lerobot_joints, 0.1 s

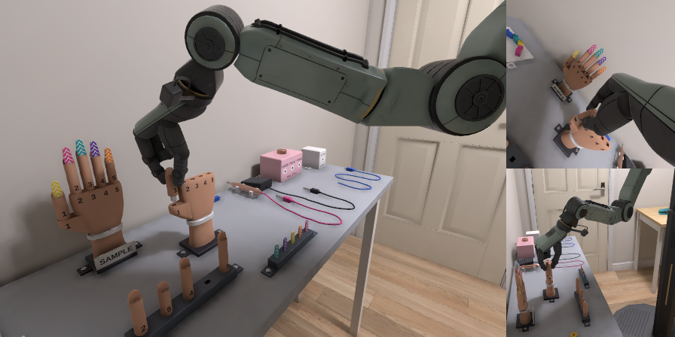R joints -76 35 75 -22 -77 20, 323 672 181, 14 -7 -99, 62 78 3, 4, tips 19 40 148, 21 72 150, 8 54 76, -13 52 67. Torso joints 740. Base. Camera -157 622 349, 92 -21 -32, -23 -97 -2
{"j1.pos": -75.5, "j2.pos": 35.2, "j3.pos": 75.1, "j4.pos": -21.9, "j5.pos": -77.2, "j6.pos": 19.6, "grip.pos": 3, "thumb_x.pos": 19.4, "thumb_y.pos": 40.4, "thumb_z.pos": 148.4, "index_x.pos": 21.4, "index_y.pos": 72.4, "index_z.pos": 149.8, "middle_x.pos": 8.3, "middle_y.pos": 54.0, "middle_z.pos": 76.1, "ring_x.pos": -13.5, "ring_y.pos": 51.6, "ring_z.pos": 67.4, "t1.pos": 740.3, "forward.pos": 0.0, "left.pos": 0.0, "turn_left.pos": 0.0}

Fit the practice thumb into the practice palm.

{"j1.pos": -75.5, "j2.pos": 35.1, "j3.pos": 74.5, "j4.pos": -22.0, "j5.pos": -76.3, "j6.pos": 19.9, "grip.pos": 0, "thumb_x.pos": 21.2, "thumb_y.pos": 59.0, "thumb_z.pos": 142.5, "index_x.pos": 24.3, "index_y.pos": 54.5, "index_z.pos": 143.7, "middle_x.pos": 8.2, "middle_y.pos": 53.2, "middle_z.pos": 76.7, "ring_x.pos": -13.4, "ring_y.pos": 50.7, "ring_z.pos": 67.9, "t1.pos": 740.3, "forward.pos": 0.0, "left.pos": 0.0, "turn_left.pos": 0.0}
